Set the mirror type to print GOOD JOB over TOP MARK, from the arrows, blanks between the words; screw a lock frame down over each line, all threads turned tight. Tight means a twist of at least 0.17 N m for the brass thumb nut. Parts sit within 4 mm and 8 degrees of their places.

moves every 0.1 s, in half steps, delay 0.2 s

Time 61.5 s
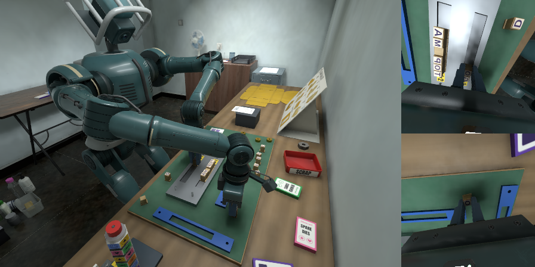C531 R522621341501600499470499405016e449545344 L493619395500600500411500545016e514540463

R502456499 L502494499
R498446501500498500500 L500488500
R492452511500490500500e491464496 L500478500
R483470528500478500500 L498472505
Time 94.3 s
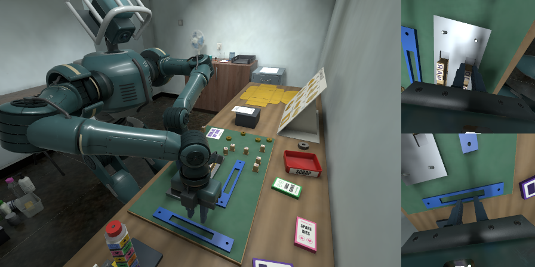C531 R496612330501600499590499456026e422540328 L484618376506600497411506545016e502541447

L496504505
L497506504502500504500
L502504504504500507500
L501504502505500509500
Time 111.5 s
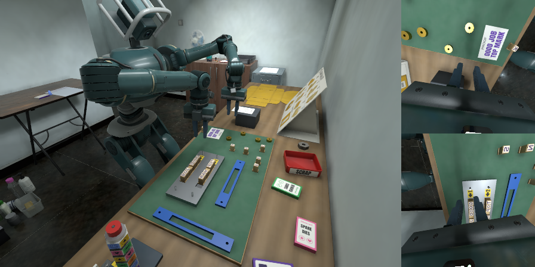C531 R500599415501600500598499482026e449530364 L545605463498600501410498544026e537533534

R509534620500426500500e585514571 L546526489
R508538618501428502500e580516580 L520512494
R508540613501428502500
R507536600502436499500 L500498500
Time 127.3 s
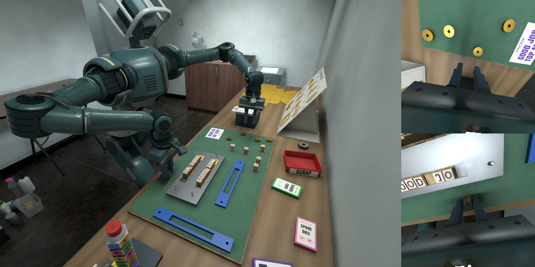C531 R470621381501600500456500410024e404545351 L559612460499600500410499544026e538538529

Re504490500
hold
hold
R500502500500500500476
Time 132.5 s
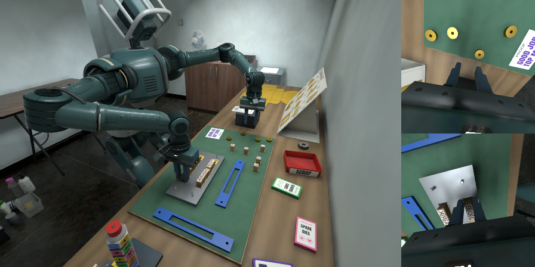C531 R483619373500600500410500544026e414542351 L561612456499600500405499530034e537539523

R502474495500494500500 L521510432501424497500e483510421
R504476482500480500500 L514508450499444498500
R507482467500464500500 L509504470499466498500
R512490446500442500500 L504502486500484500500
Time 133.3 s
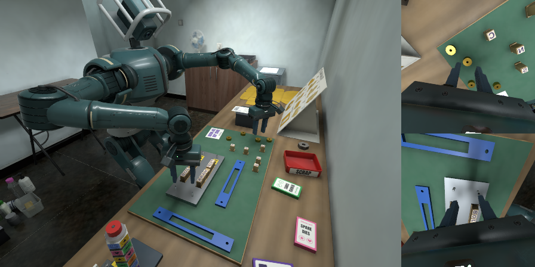C531 R486612359500600500400500494046e413541351 L565614439500600501407500464034e533542505

R519504416499406498500e519504501
R516504424499416498500
R512506437498430501500
R508506455498450501500
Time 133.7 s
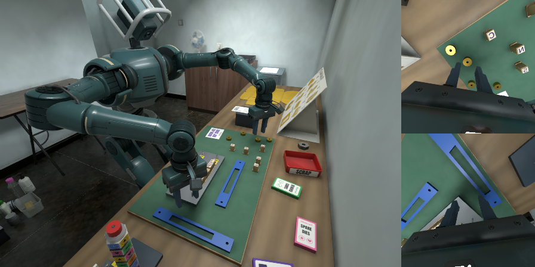C531 R490613340501600500428500431046e417542351 L565614439500600501406500465034e533542505

R507504474499470498500
R503502489499486498500
R501500497
hold
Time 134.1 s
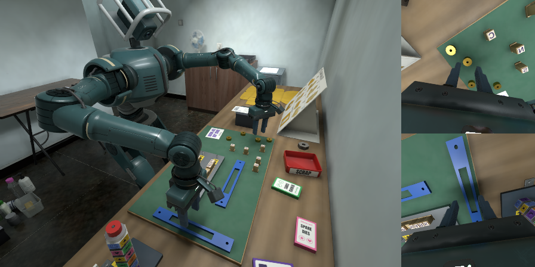C531 R491614331501600499454500411046e420543351 L565614439500600501406500465034e533542505

hold
hold
R500506500 L501506502
R499510498 L503510501500498500500
R499518498 L503516501
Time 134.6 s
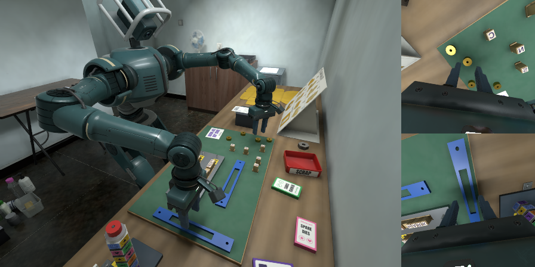C531 R492614331501600499454499411046e420543351 L565615439500600501406500465034e534542505

R500522500 L500522500
R500528500 L500530500
R500532500 L500532500
R499528498 L500526500
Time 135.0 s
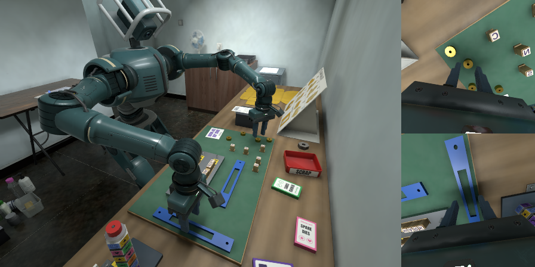C531 R491619331500600499454499411046e421545351 L566619439500600501407500464034e534545504

R499520498 L500520500
R500512500 L500512500
R500506500 L499506498
R500502500
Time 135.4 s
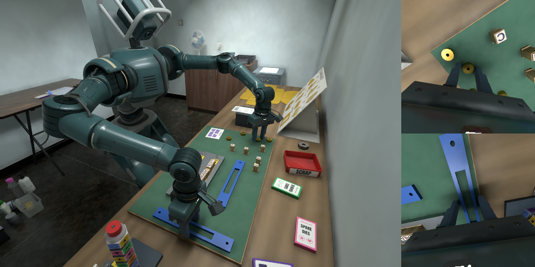C531 R491624331500600499454499411046e422547351 L566624439500600501407500464034e533548503

L500502500
R500500500500500500460 L500500500499500498466
R500500500500500500460
R500500500500500500460
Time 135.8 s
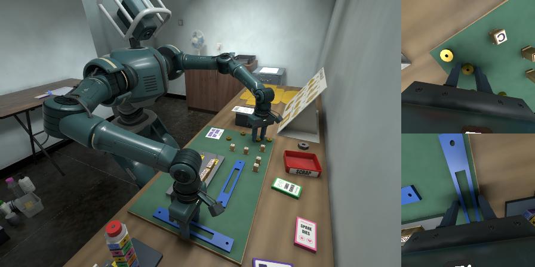C531 R491624331500600499454499411044e422547351 L566625439500600500407500464031e533548504

R500500500500500500465
hold
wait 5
R499490514500488500500
R499476532500474500500
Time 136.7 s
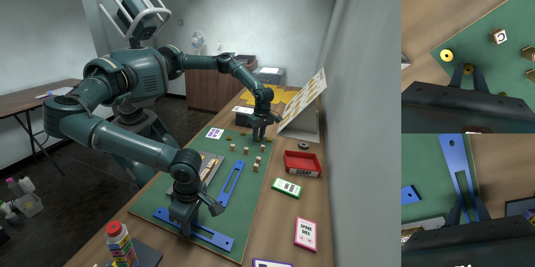C531 R491624331500600499454499411033e422547351 L566624439501600500407501464024e533548504

R499454559500452500500
R498444587501430502500e479472500
R496452608501412502500e487476500
R495472620501404502500e498486501
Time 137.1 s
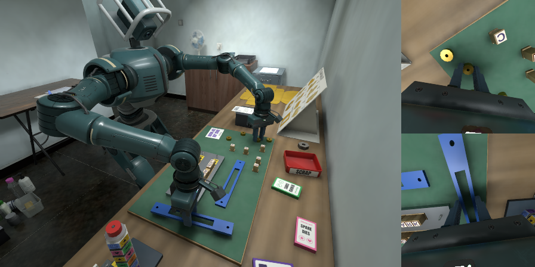C531 R491617341501600499481499402033e418543351 L566624439501600500407501464024e533548504

R495488624503400501500e505490502
R497496624502398499500
R496500613502408499500
R496502599503420501500
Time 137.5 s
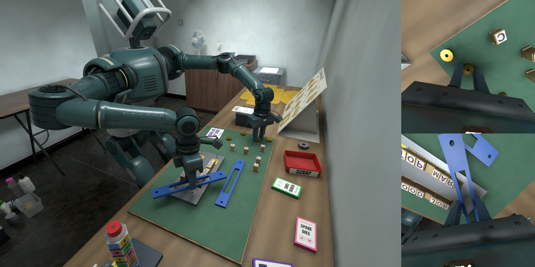C531 R491612367501600499552499414033e419541351 L566624439501600500407501464024e533548504

R498502569501444502500
R499502541500466500500
R499500519502484499500
R501500506
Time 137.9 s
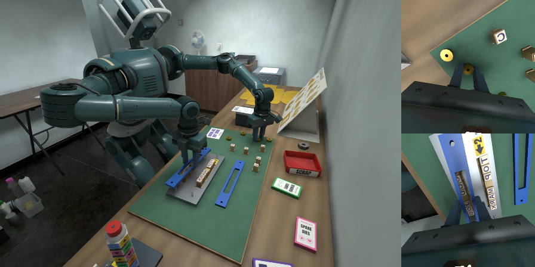C531 R490612386501600500588499452033e425541352 L566624439501600500407501464024e533548504

hold
R500500500
hold
hold
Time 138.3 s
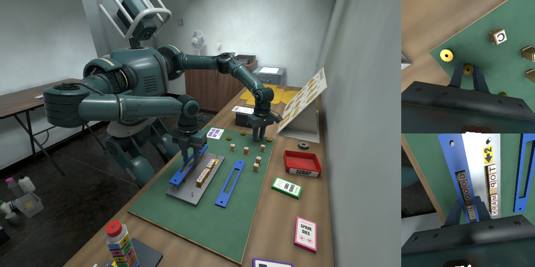C531 R490612387501600500590499456033e425541352 L566624439501600500407501464024e533548504

hold
R499504498
R499508498
R500510500
R500510500
R500508500
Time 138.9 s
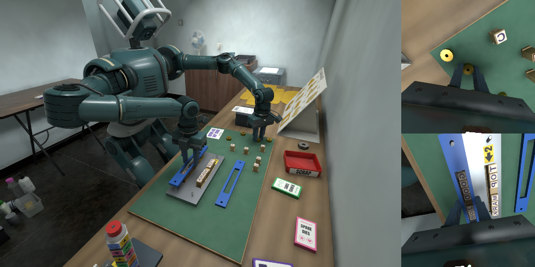C531 R490613387501600500590499456033e425541352 L566624439501600500407501464024e533548504

R499508498
R499506498
R499504498
R500506500
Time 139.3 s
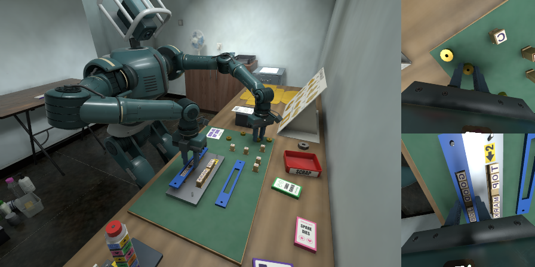C531 R490615387501600501590499456033e425542352 L566624439501600500407501464024e533548504

R500508500e505498502
R500512500e505496502
R500516500498500501500
R500516500
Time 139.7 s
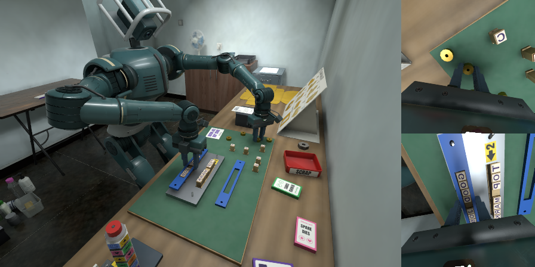C531 R490617387501600500590499456033e425542352 L566624439501600500407501464024e533548504

R500512500
R500508500
R500506500
hold
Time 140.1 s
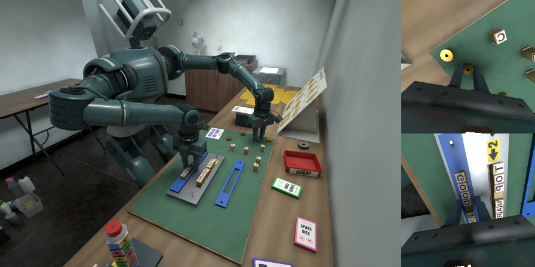C531 R490620387501600500590499456033e426543352 L566624439501600500407501464024e533548504

hold
hold
R500502500500500500510
R500500500500500500509
R500492500
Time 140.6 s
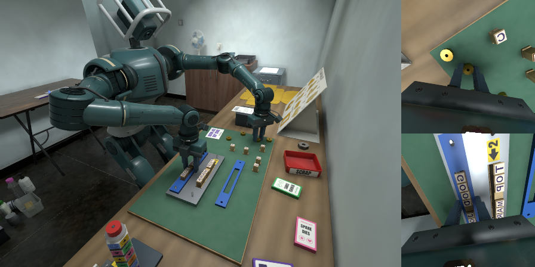C531 R490620387501600500590499456038e426543352 L566624439501600500407501464024e533548504

R502484499500500500504
R512474496
R525466491
R551470485
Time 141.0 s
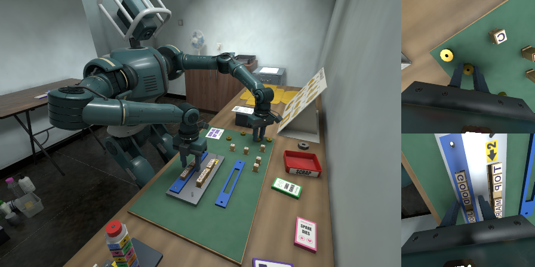C531 R491617386501600500590499456046e426542352 L566624439501600500407501464024e533548504

R576480478
R596494472
R603500468
R595506470e575502535
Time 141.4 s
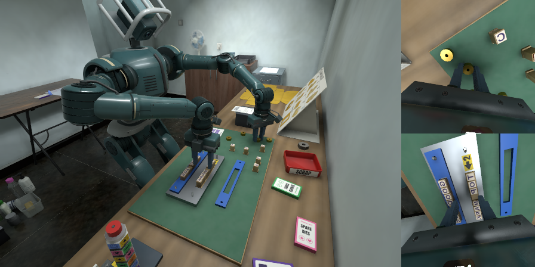C531 R507612381501600500590499456046e437541356 L566624439501600500407501464024e533548504

R584508474e566504535
R560506482e548512527
R536504488e529512516
R517502493e511502508 L500500500
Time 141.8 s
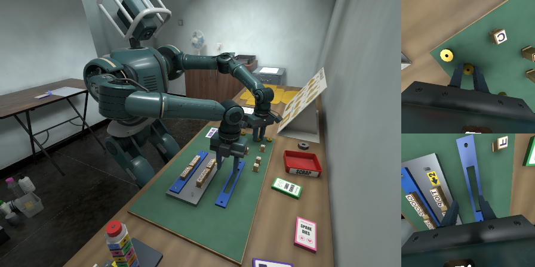C531 R524614376500600500590500456046e452542363 L566624439501600500407501464024e533548504

hold
hold
hold
hold
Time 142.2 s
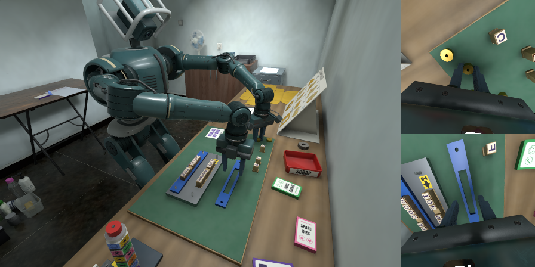C531 R527614375501600499590499456046e453543364 L566624439501600500407501464024e533548504

R499506498
R499510498
R499518498
R500522500
R500528500
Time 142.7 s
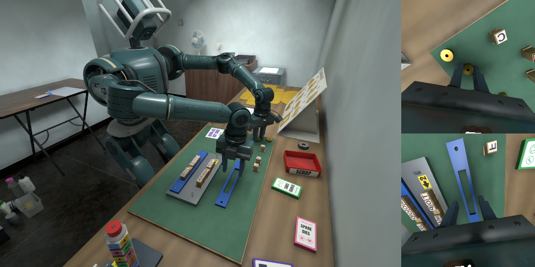C531 R526616375501600499590499456046e453544364 L566624439501600500407501464024e533548504

R500532500
R500528500
R500520500
R500514500
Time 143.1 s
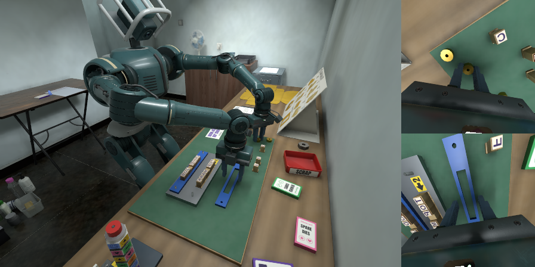C531 R526622375501600499590499456046e454547364 L566624439501600500407501464024e533548504

hold
R500502500
R500500500500500500460
R500500500500500500460
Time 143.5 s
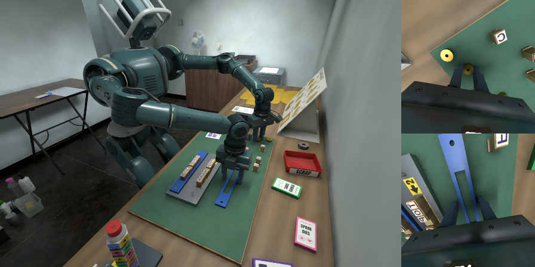C531 R526624375501600499590499456046e454548364 L566624439501600500407501464024e533548504

R500500500500500500460
hold
hold
hold
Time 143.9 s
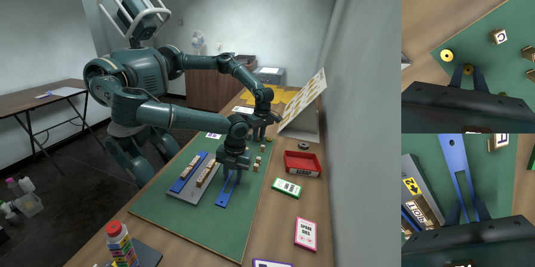C531 R526624375501600499590499456033e454548364 L566624439501600500407501464024e533548504

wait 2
R495490503
R487476505
R477456503
R465446507
R457454509
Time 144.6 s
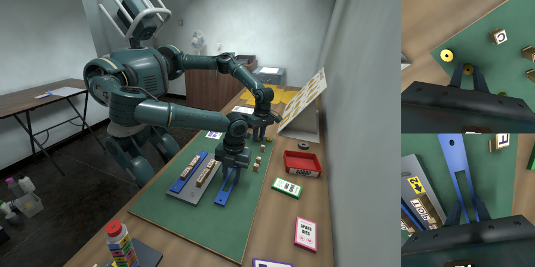C531 R524621375501600499590499456033e451545362 L566624439501600500407501464024e533548504

R451468510
R449486511
R450496513
R455500510
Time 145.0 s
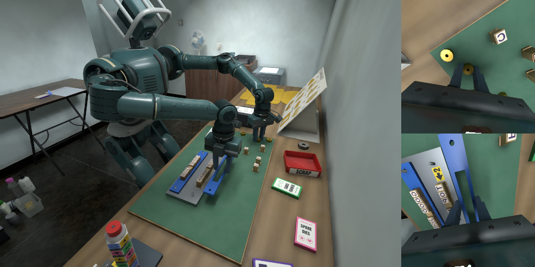C531 R515612377501600499590498456033e442541358 L566624439501600500407501464024e533548504

R463502508
R473502505
R484502504
R492500502
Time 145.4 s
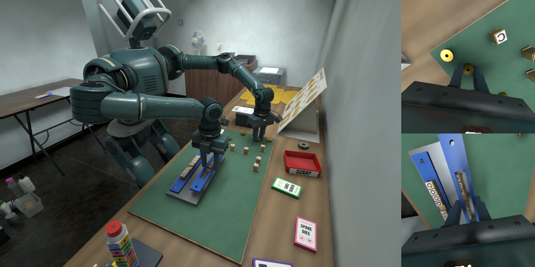C531 R506612380501600500590499456033e435541355 L566624439501600500407501464024e533548504

hold
hold
R500500500
hold
hold
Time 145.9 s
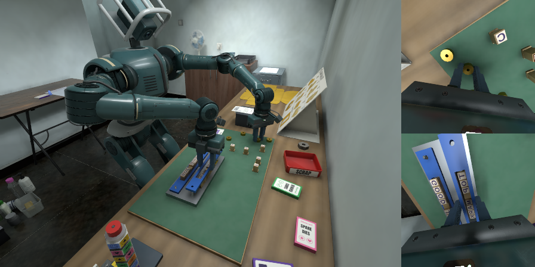C531 R504612380501600500590499456033e434541355 L566624439501600500407501464024e533548504

R500504500
R500508500
R500510500
R500510500e500496500
R499508498
R501506497
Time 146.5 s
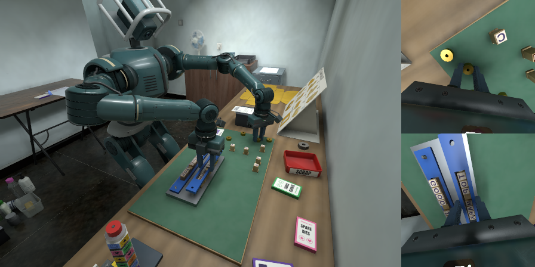C531 R504614380501600500590499456033e435541355 L566624439501600500407501464024e533548504

R499506498
R499504498
R500506500
R500508500
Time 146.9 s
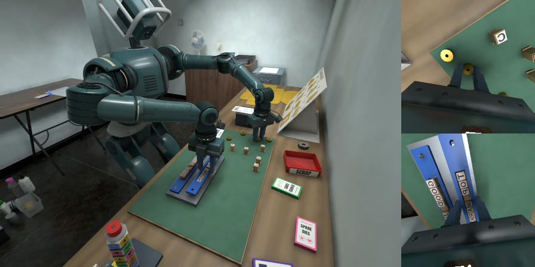C531 R504615380501600500590499456033e435541355 L566624439501600500407501464024e533548504

R500512500
R500516500
R500516500
R500514500
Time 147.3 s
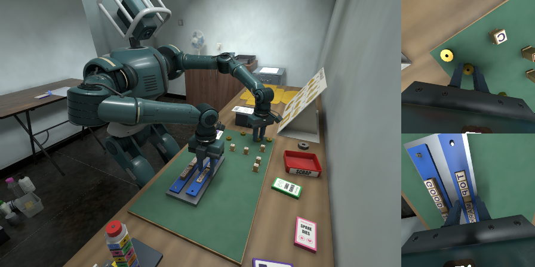C531 R504618380501600500590499456033e435542355 L566624439501600500407501464024e533548504

R500510500
R500506500
hold
hold
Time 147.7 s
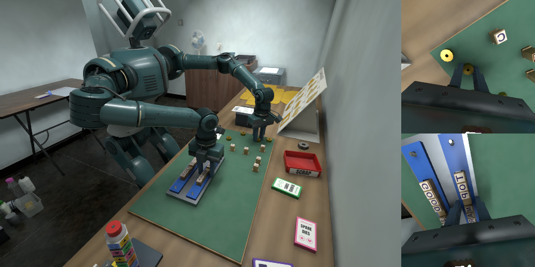C531 R504620380501600500590499456033e436543355 L566624439501600500407501464024e533548504

hold
R500502500500500500510 L510488511
R501500502500500500509 L521472523
R505492513500498500500 L538452541
R511482530500494500491 L548442552
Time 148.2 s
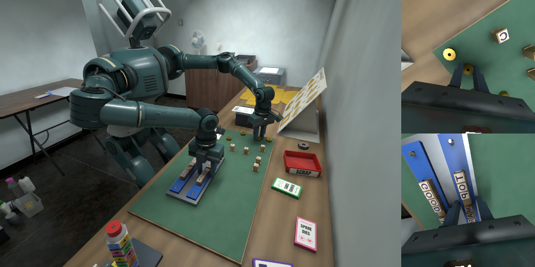C531 R504621380501600500590499456043e436543355 L568622441501600500407501464024e534546506

R524472555500490500500 L541452544
R535466579500486500500 L527472529501502502500
R546472600500482500500e573482541 L515488515
R550482612500480500500e584484553 L505498506500500500500
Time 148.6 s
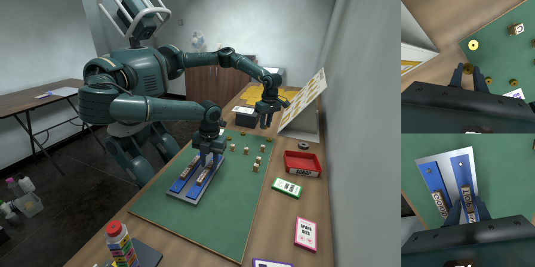C531 R509615391501600500593499463034e443541358 L577612450500600500406500465024e536542512

R551490618500480500500
R553496617500480500500
R551502618502480499500 L499500498
R550504616502480499500
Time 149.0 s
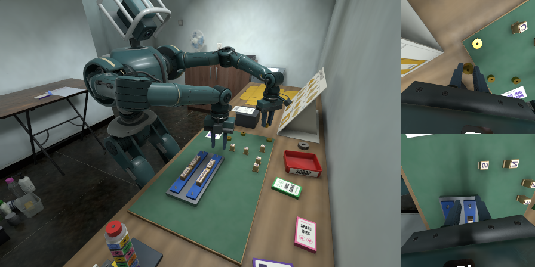C531 R521612417500600499597500477034e463540372 L577611451500600500406500465024e536542512

R546504605500480500500
R540506590500482500500
R528506562501488497500
R515504537501494497500
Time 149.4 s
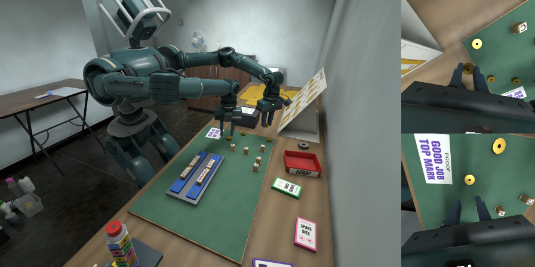C531 R531613440500600500600500492034e477543389 L577611451500600500406500465024e536542512

R507502517
hold
hold
hold
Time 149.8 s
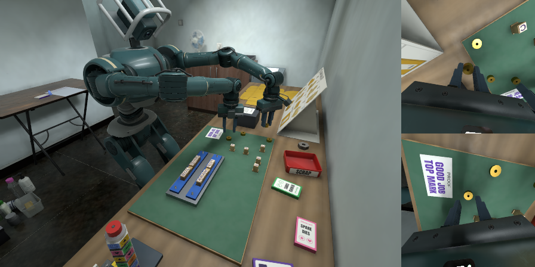C531 R533614445501600500600499495034e480543394 L577611451500600500406500465024e536542512

hold
R502504499
R502510499
R500518500
R499522498
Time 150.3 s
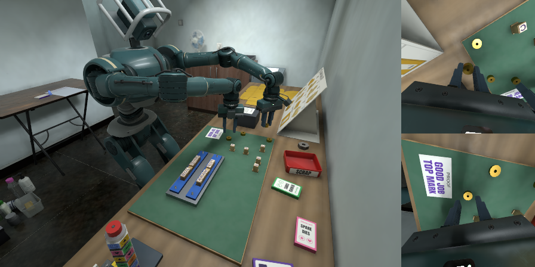C531 R533615445501600500600499495034e480544394 L577611451500600500406500465024e536542512

R499528498
R500532500
R501528502
R500520500
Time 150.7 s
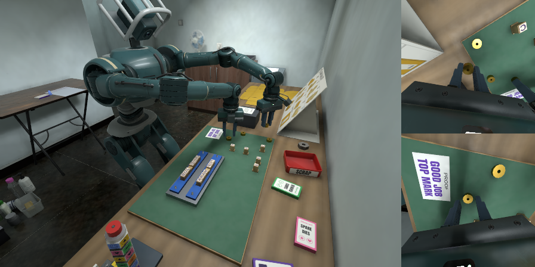C531 R533621445501600500600499495034e480547394 L577611451500600500406500465024e536542512

R500512500
R500506500
hold
hold
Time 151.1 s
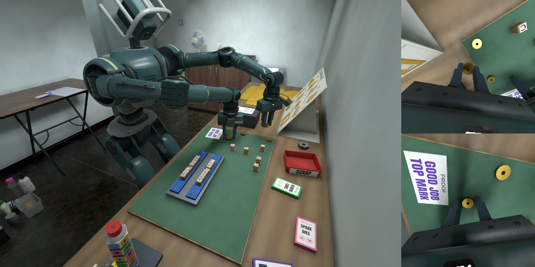C531 R533624445501600500600499495034e480549395 L577611451500600500406500465024e536542512

R499500498500500500466
hold
R500500500
hold
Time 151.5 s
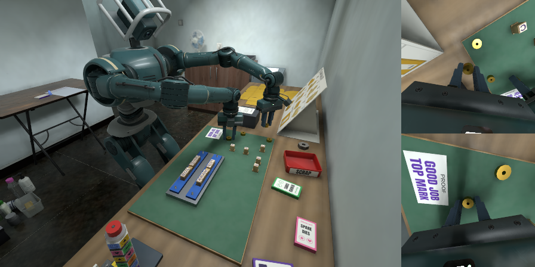C531 R533624445501600500600499495023e480549394 L577611451500600500406500465024e536542512

hold
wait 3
R491488482500494500500 L487500493500492500500
R477474460500486500500e479474459 L471500484500480500500
R457458428500474500500e455460427 L446498470500462500500
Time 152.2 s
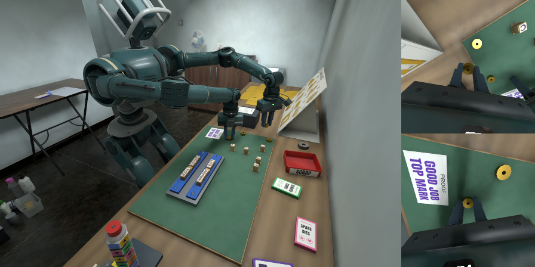C531 R533624444501600500600499495022e479548393 L577612451500600500407500464024e536542512

R438446399501460502500 L421498458500446500500
R425454379501450502500 L403498445500432500500
R419470368498444501500 L390500438501422502500
R418486369498442501500 L385500436500418500500
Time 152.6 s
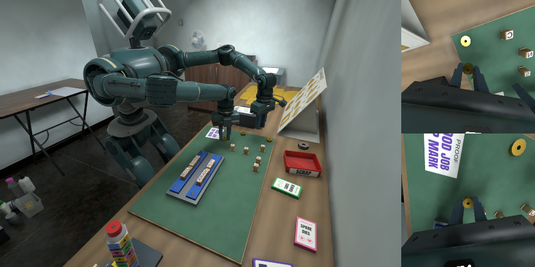C531 R522614427501600501598498519022e465541373 L563611443501600500424501436024e535537510

R421496376499442503500e387498426 L386500438500420500500e476470450
R425500384499440503500e391500442 L386500438498418501500
R429500391501440502500e393504455 L386502438498418501500
R432502400500442500500 L386504438499418503500
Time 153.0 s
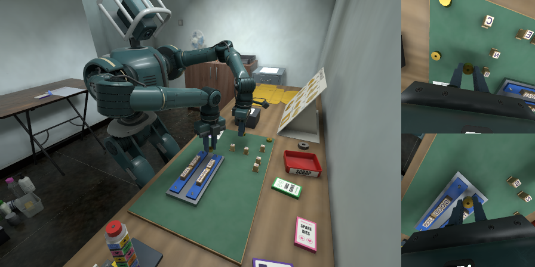C531 R504612399501600500580499559022e439540357 L538611430500600500474501403024e529531499

R435500407498442501500 L388502437501420502500
R439500415498440501500 L398502443500426500500
R446502422500442500500 L413502451498436501500
R453502437500448500500 L439500466498454501500
